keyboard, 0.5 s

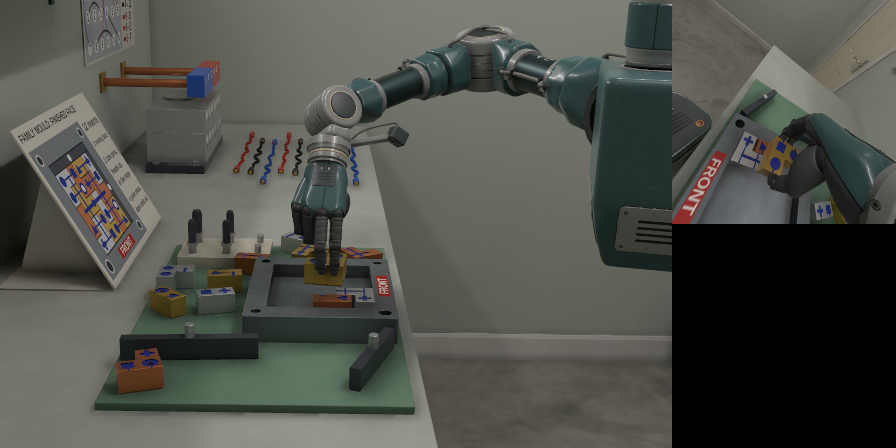R 1 418 1223, 0 100 0, -12 0 -99, 50, tips 15 14 124, 24 78 125, 6 79 125, -10 43 56, -22 41 51. Base. Camera 1382, 1 29 96, 100 -2 0

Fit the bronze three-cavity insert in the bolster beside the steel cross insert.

> d34 f14 w61 q6 x15
